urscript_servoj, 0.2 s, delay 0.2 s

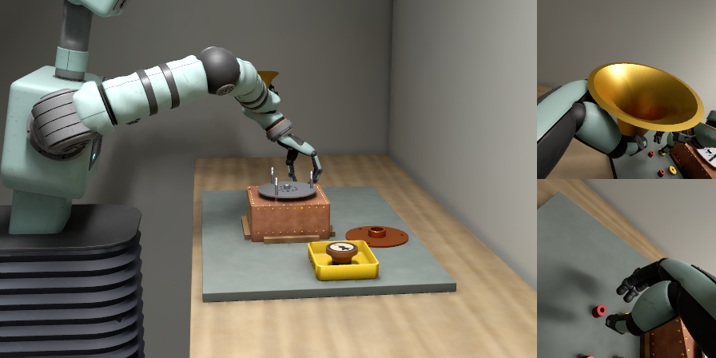R joints 121 17 -105 75 -126 86 -98, 577 65 916, 0 0 -100, 94 -35 0, 27, tips 12 19 105, 20 59 106, 6 59 106. L joints 17 75 13 106 140 -56 50, 499 304 1078, 0 -95 -31, -100 0 0, 28, tips 13 -19 104, 20 -59 105, 6 -60 105. Torso joints 187. Base. Camera 349 -1661 1363, 8 97 -25, 100 -9 -1
servoj([2.1112, 0.3011, -1.8291, 1.3080, -2.1916, 1.5076, -1.7043]) # right
rq_move(169) # right
set_thumb([0.012, 0.019, 0.105]) # right
set_index([0.020, 0.059, 0.106]) # right
set_middle([0.006, 0.059, 0.106]) # right
servoj([0.2925, 1.3109, 0.2307, 1.8553, 2.4487, -0.9803, 0.8740]) # left
rq_move(168) # left
set_thumb([0.013, -0.019, 0.104]) # left
set_index([0.020, -0.059, 0.105]) # left
set_middle([0.006, -0.060, 0.105]) # left
set_torso([0.187])
set_base([0.000, 0.000, 0.0000])

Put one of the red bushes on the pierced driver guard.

servoj([2.0874, 0.2884, -1.8394, 1.3085, -2.2161, 1.4817, -1.6754]) # right
rq_move(170) # right
servoj([0.2921, 1.3107, 0.2313, 1.8547, 2.4501, -0.9815, 0.8738]) # left
rq_move(214) # left
set_thumb([0.014, -0.032, 0.101]) # left
set_index([0.020, -0.053, 0.104]) # left
set_middle([0.005, -0.053, 0.103]) # left
set_base([0.000, 0.000, 0.0001])
